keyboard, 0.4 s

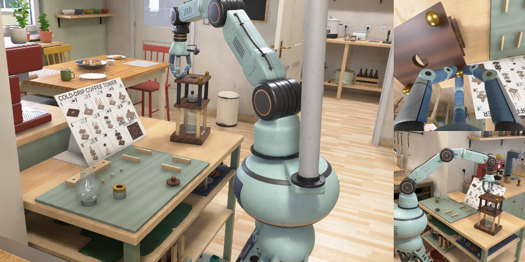R -62 349 1721, 1 100 0, -91 1 -41, 11, tips 0 -13 145, 12 8 145, -11 6 145. Base. Camera 657, 1 33 94, 100 -4 0

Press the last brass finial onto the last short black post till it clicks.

> z8
